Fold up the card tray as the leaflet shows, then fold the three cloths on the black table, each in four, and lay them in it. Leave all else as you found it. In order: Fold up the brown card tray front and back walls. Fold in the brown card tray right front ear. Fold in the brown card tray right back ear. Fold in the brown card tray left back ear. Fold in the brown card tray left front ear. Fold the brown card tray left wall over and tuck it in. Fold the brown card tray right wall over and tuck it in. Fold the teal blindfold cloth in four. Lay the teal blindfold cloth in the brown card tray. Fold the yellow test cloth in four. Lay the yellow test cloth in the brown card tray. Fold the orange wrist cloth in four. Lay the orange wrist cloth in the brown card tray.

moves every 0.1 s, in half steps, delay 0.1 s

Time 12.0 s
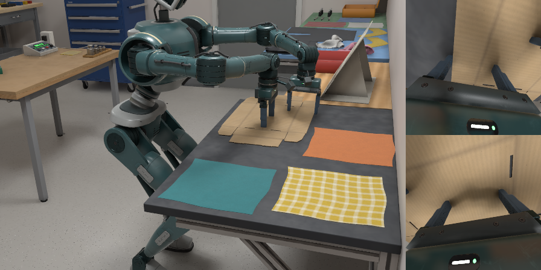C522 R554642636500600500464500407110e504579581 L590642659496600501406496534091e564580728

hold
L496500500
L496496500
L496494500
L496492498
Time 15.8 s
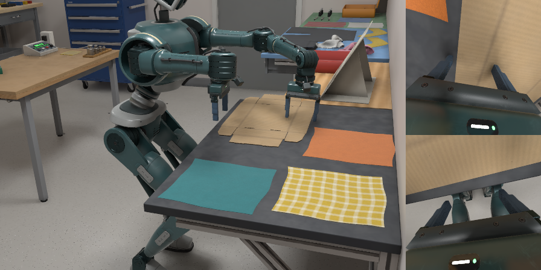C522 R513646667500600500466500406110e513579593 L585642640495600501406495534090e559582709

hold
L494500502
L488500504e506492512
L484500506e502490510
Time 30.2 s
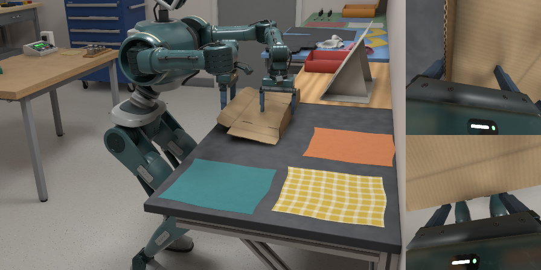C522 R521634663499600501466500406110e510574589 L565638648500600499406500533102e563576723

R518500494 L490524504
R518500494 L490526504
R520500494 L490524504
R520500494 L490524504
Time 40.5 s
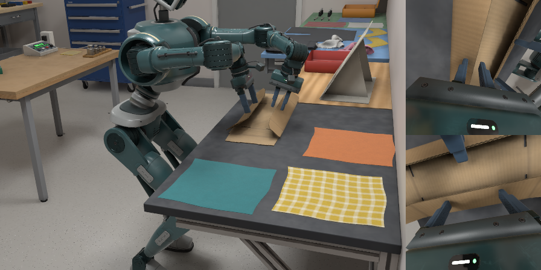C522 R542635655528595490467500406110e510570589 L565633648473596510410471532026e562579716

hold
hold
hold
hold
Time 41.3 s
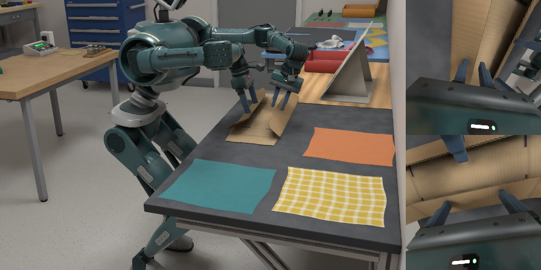C522 R542635655528595490467500406110e510570589 L564633648473596510410471532026e562579716

R506506496
hold
hold
hold
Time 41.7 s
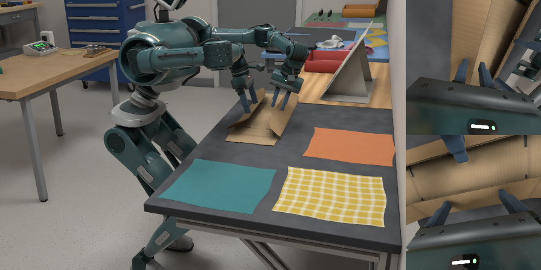C522 R542635655528595490467500406110e510570589 L564633648473596510410471532026e562579716

hold
hold
hold
hold
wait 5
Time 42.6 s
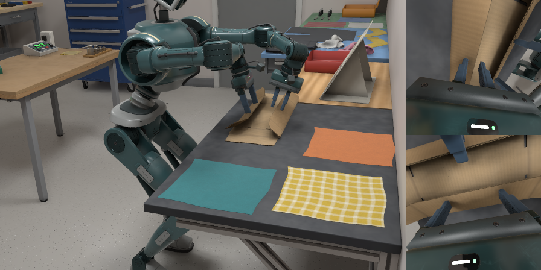C522 R542635655528595490467500406110e510570589 L564633648473596510410471532026e562579716

hold
hold
hold
hold
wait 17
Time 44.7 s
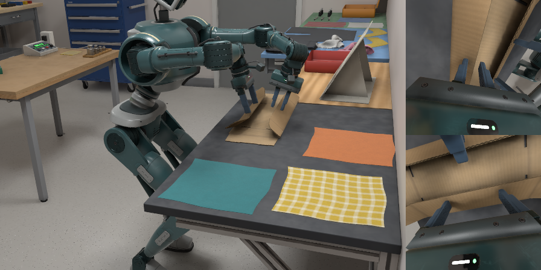C522 R542635655528595490467500406110e510570589 L564633648473596510410471532026e562579716

hold
hold
hold
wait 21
R498500500500502504500 L500500500500500498500
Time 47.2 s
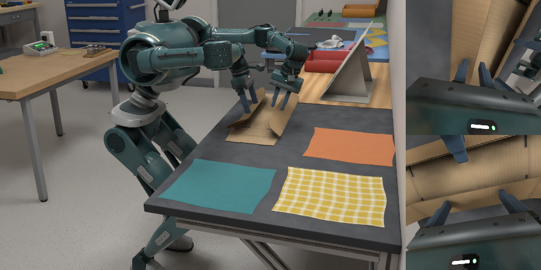C522 R542635655528595490467499406110e510570589 L564633648473596510410471532026e562579716

R490496502502502508500 L506494498500500496500
R484492504504502510500 L510490496498500494500
R480490506504500512500 L514490494498500494500
R480490508504500514500 L516490494498500492500
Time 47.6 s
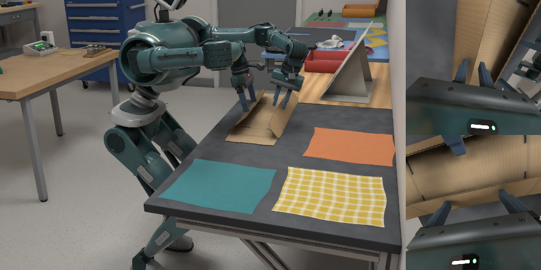C522 R540634656523597492466500406110e509570589 L566632648477597509409475532025e562578716

R480492508504500514500 L518492492498502492505
R480494508504500514500 L516494492496502492500
R478494508506500514500 L516496494496500492510e500488498
R478496508506500514500 L516498494496500494500
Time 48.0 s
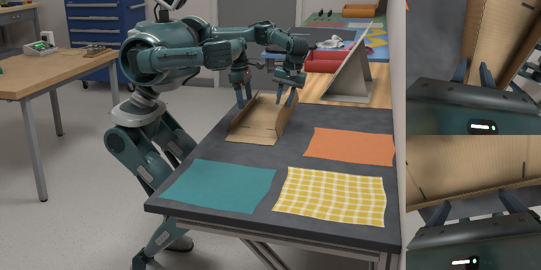C522 R536632658513599495466499406110e509570589 L570630646482598507408481534034e561577715

R478498508504500514500 L516498494498500494505
R476502508504500510500 L516502494498500494500
R472504510502500508500 L518504492498500494506
R472508510502500506500 L520508492498500496500
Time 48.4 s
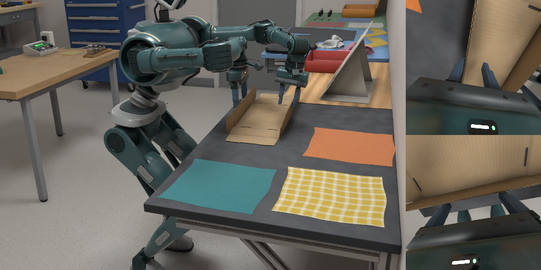C522 R531632659505600498466500406110e509571588 L573630645487599505407486534045e561575715

R474510510502500506500 L520510492498500496500
R484506506 L514508496
hold
hold
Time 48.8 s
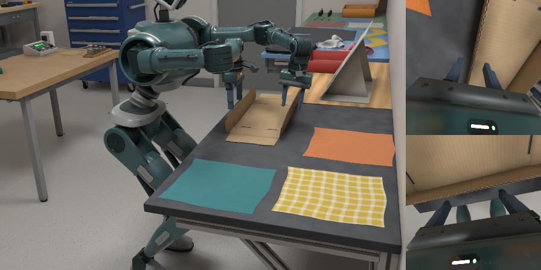C522 R527633661502600499466500406110e510572589 L576631644489599504407488534047e561576713

R500500500
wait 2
R486504476500500502480 L502466502498500494504
R474506454502500502460 L502438504496500488513
R467506442502500502500 L492446514496500486500
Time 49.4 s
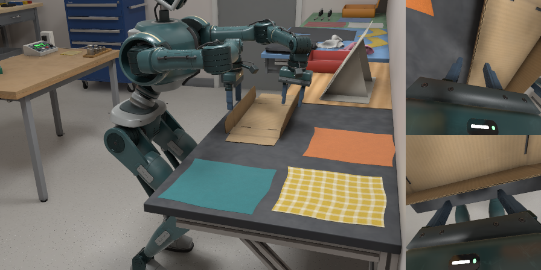C522 R525633658501600499466500406100e508572587 L577627644492600503406491534053e561575714

R467506444500500502462 L480476526496500490513e508472544
R473508446 L474490532496500494500e508480550
R478508448500500502467e454500458 L470492534498500494517
R482508450 L460502540
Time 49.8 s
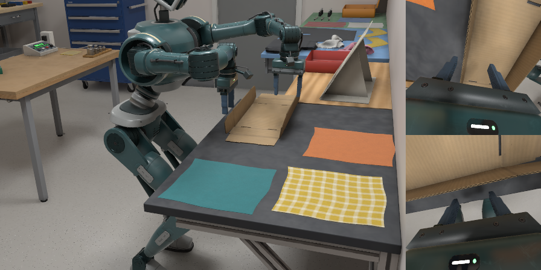C522 R519635646500600500466500406064e499574576 L572621649499600500406499534074e562569723

R482508452500500500473 L448512550500498500521
R480510452 L443518557
R480510450498500500478 L447520555
R482508450 L468530534
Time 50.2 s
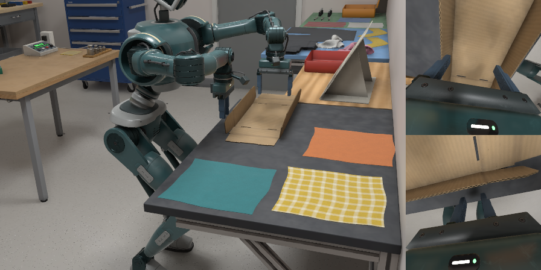C522 R515637636500600500466500406029e488575567 L562624660500600500406500534100e564569734

R484508452500500500489 L488540514
R490508458 L500546504
R496508466500500500495 L502546504500502500500
R500506470 L502546504
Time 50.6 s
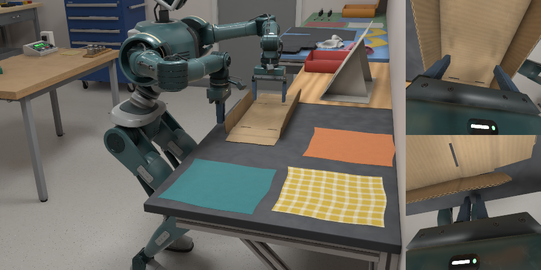C522 R512638626500600500466500406009e477577561 L559632663500600500406500534100e565572738

R500506470500500500493 L500544504e502516502
R500506468 L500530502e500506500
R500506470e472500492 L502518500
R500504482 L502512498
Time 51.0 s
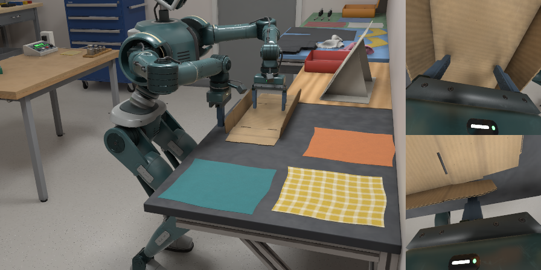C522 R512640620500600500467500406000e470578558 L559640664500600500406500534100e565576739

L500510500
L500514502
L500512500
L500510500
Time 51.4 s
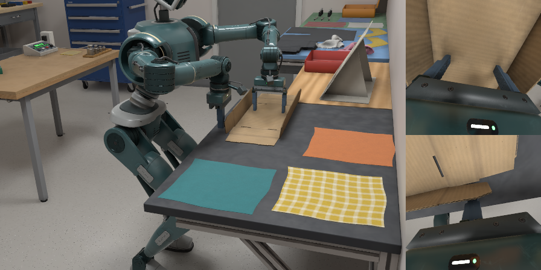C522 R512640618500600500466500406000e468577558 L559642664500600500406500534100e565577738

hold
hold
R512500488
R524500476
R530500474
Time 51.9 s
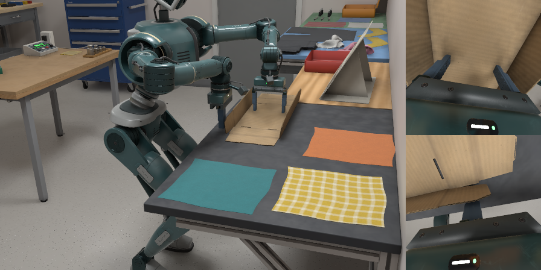C522 R513640617500600500466500406000e467578558 L559642664500600500406500534100e565577738

R532500478
R532500482
R530500486
R532500490
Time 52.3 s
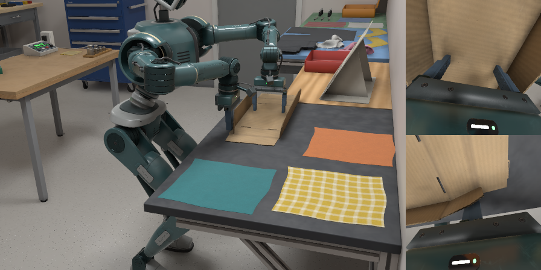C522 R519640612500600500466500406000e468578558 L559642664500600500406500534100e565577738

R536500494
R540500500
R542500508
R542500516
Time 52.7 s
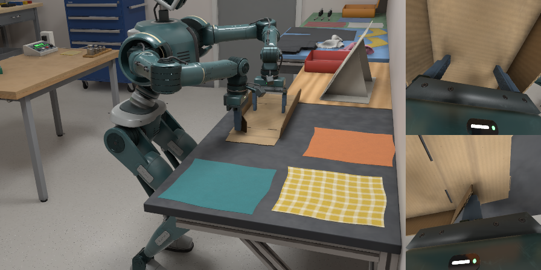C522 R527640612500600500466500406000e472578559 L559642664500600500406500534100e565577738

R538500522
R536500528
R532502530
R524502532e538494522
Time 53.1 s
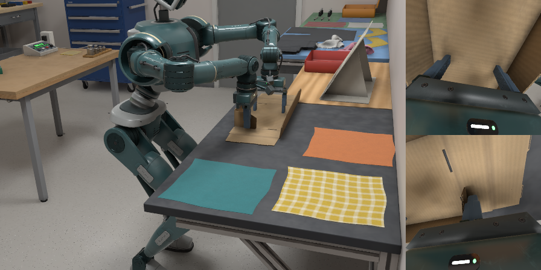C522 R535640616500600500466500406000e481578563 L559642664500600500406500534100e565577738

R518500536
R512500538
R508502538
R502502534
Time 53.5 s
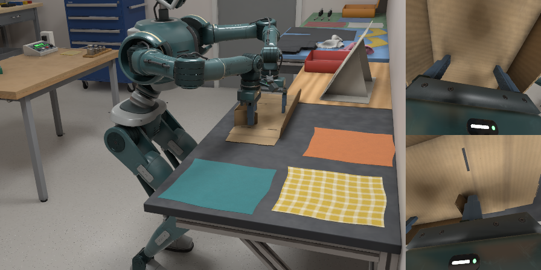C522 R538640624500600500466500406000e488577567 L559642664500600500406500534100e565576738

R498500530
R494500526
R494500522
R496500512
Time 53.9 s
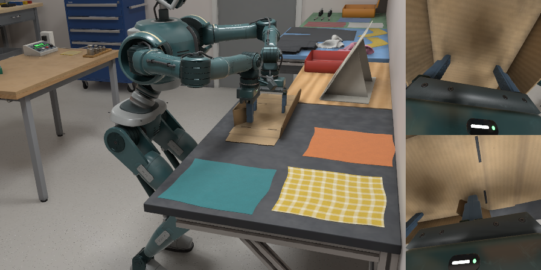C522 R538640630500600500466500406000e493577570 L559642664500600500406500534100e565576738

hold
hold
R500502508
R500502514
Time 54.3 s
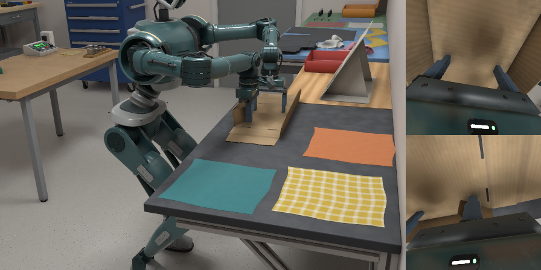C522 R537640631500600500466500406000e493577571 L559642664500600500406500534100e565576738

R498500516
R496500512
R498500508
hold
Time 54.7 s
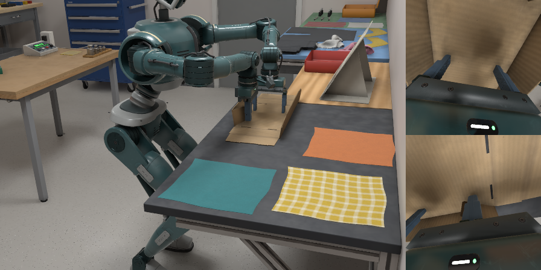C522 R537640634500600500466500406000e495577572 L559642664500600500406500534100e565576738

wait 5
R502502498
R506502486
R512500474
R512500464
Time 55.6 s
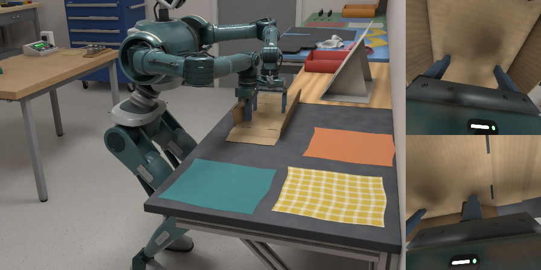C522 R537640633501600500467500406000e495577572 L559642664500600500406500534100e565576738

R508500460
R502502456
R496502458
R490500462
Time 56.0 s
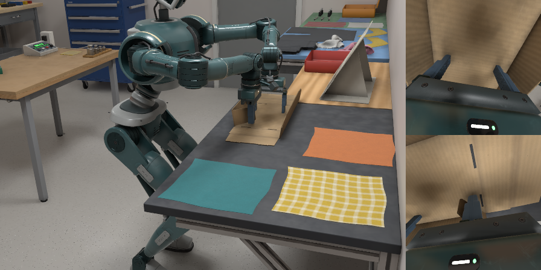C522 R539640625500600500467500406000e490578568 L559642664500600500406500534100e565576738

R484500464
R478500466
R474500470
R472500474
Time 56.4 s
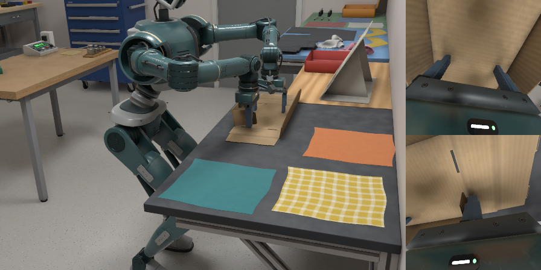C522 R535640617501600500466500406000e483578564 L559642664500600500406500534100e565576738

R472500480
R482502490
R494502496
hold
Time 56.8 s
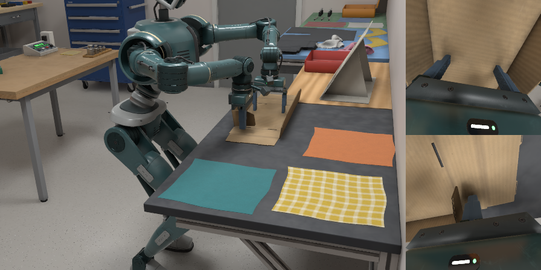C522 R530640613501600500467500406000e476578561 L559642664500600500406500534100e565576738

hold
R526500470
R549498440
R559498423e502494502
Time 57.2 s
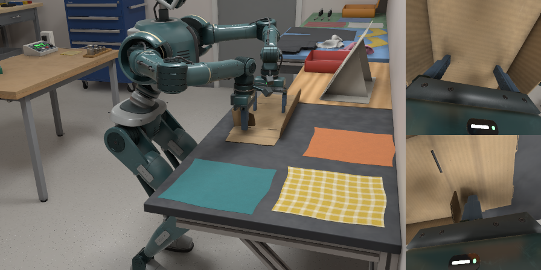C522 R533640609500600500466500406000e476578561 L559642664500600500406500534100e565576738

R557498425
R555498433
R551500444
R552502448
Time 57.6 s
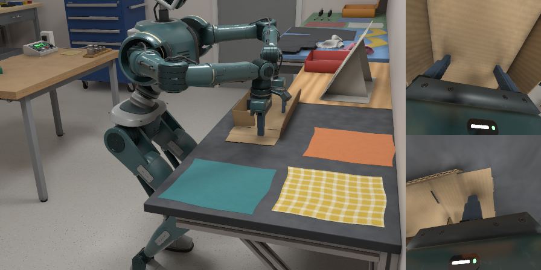C522 R545639594500600500466501406000e477578561 L559642664500600500406500534100e565577738

R554502451
R572500463
R588500481
R580502515
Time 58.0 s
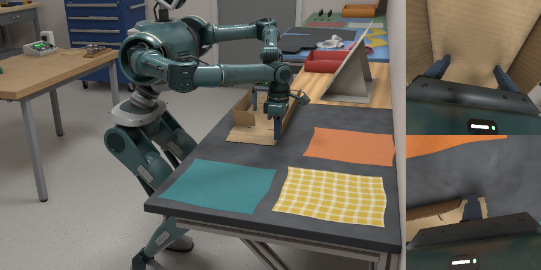C522 R558639585500600501466500406000e484579565 L559642664500600500406500534100e565577738

R558504545
R539504568
R525502570
R512502548
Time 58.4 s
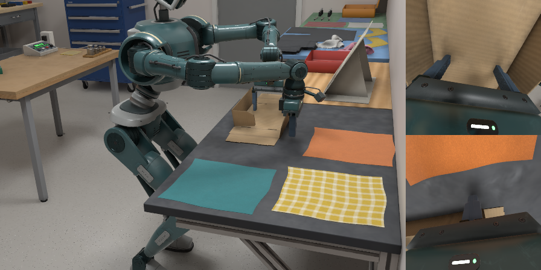C522 R569640595500600500467500406000e497580573 L559642664500600500406500534100e565576738

hold
hold
hold
R482500496
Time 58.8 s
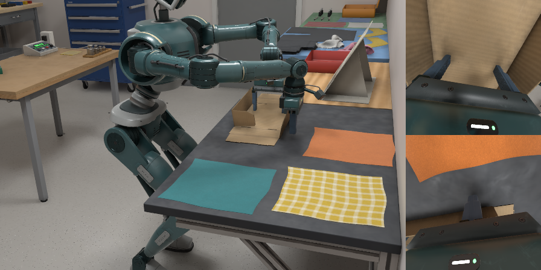C522 R570640599500600500466500406000e499580576 L559642664500600500406500534100e565577738

R464500494e474488476
R458500494e468492472
R460502500e474494478
R464502504e478500482
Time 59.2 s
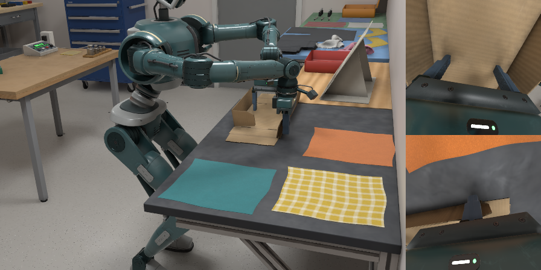C522 R563640598501600500466500406000e494578572 L559642664500600500406500534100e565576738

R468502508500500502500e480498486
R470500514e486498490
R468500518
R470500524
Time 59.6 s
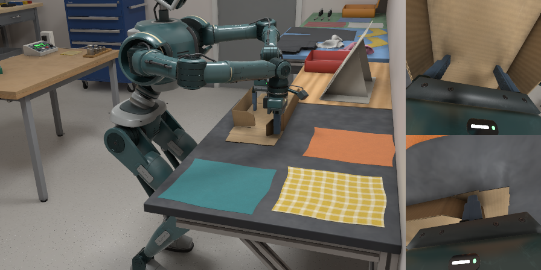C522 R556640601500600500466500406000e490578568 L559642664500600500406500534100e565577738

R474502528
R478502536
R484500540
R490500544
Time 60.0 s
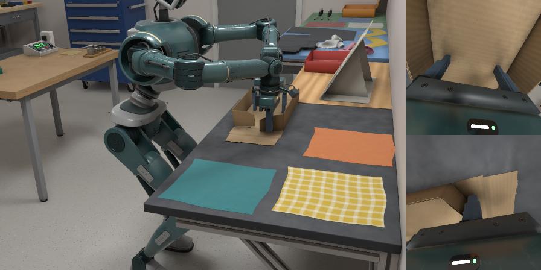C522 R551640607500600500466500406000e488578567 L559642664500600500406500534100e565576738

R496500544
R502502542
R508502540
R514500536
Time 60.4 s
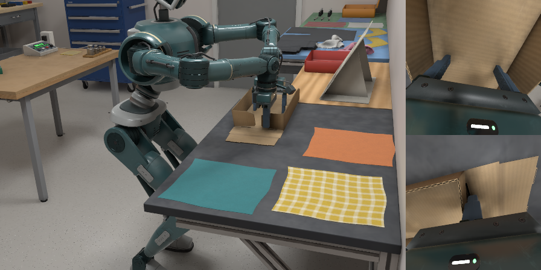C522 R551640616500600500466500406000e492578570 L559642664500600500406500534100e565576738

R520500534
R524500530
R526500526
R526500520
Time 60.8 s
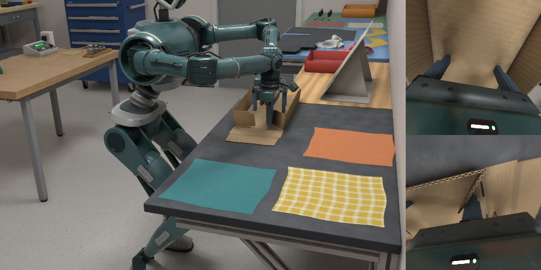C522 R555640623500600500466500406000e498578574 L559642664500600500406500534100e565576738

R526502514
R520502508
R514502504
R508500502
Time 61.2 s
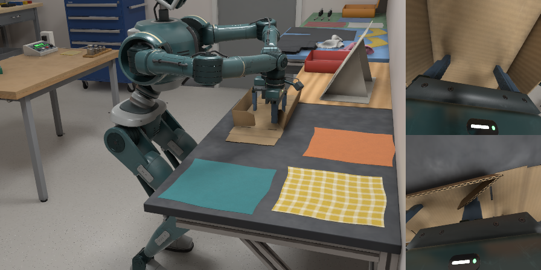C522 R559640626500600500466500406000e502578578 L559642664500600500406500534100e565576738

hold
hold
hold
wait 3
R498502498
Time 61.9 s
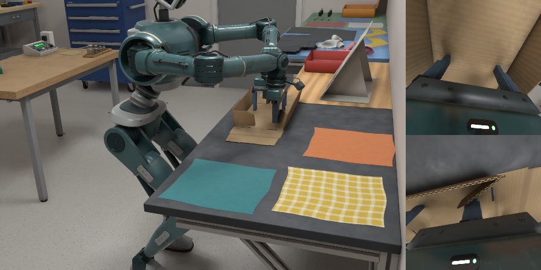C522 R560640626500600500466500406000e502578579 L559642664500600500406500534100e565576738

R488502494
R476502486
R470500478
R468500472
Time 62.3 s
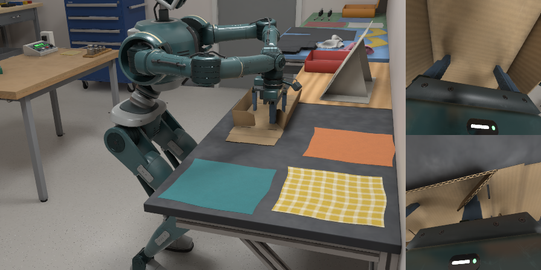C522 R556640624500600500466500406000e500578577 L559642664500600500406500534100e565576738

R472500468
R478502464
R488502462
R494502462
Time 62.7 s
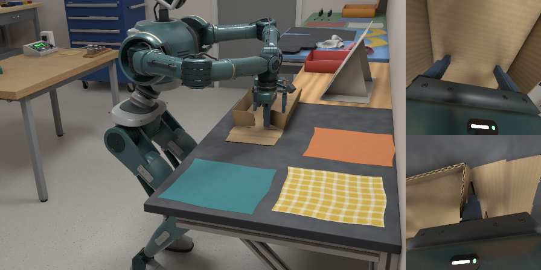C522 R551640617500600500466500406000e494578571 L559642664500600500406500534100e565576738

R500500460e480490486
R502500460e480492486
R508500462
R510502466
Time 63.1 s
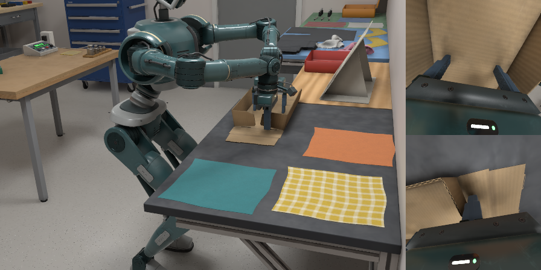C522 R551640609500600500466500406000e489577568 L559642664500600500406500534100e565576738

R508502480
hold
R502500500
hold
R500498500 L500504502500500500480
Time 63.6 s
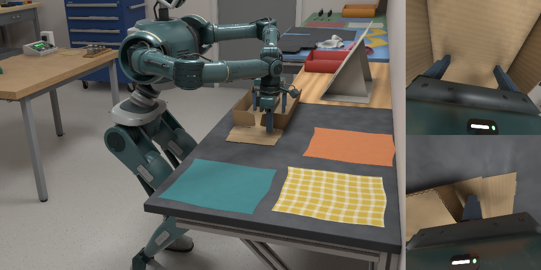C522 R552640605500600500466500406000e488578567 L559642664500600500406500534100e565576738

R496482500 L502474508
R492464498 L506438516500498500469
R490454498 L508428518500494500500
R490456500 L508442516500488500472
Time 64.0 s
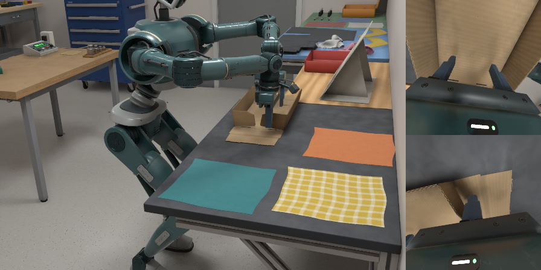C522 R551635605500600500466500406000e487576567 L560634666500600500406500533074e565573740

R492456508 L512452514500484500500
R492456516 L514456516500482500481
R494456520 L522470518500478500500
R496460522500500500517 L530488520500472500491
